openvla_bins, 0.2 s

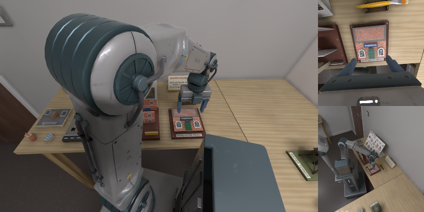R 138 15 598, -1 70 72, 100 -2 3, 90. Base. Head -76 46. Camera 570, 0 -69 -72

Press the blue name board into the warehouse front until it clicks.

done
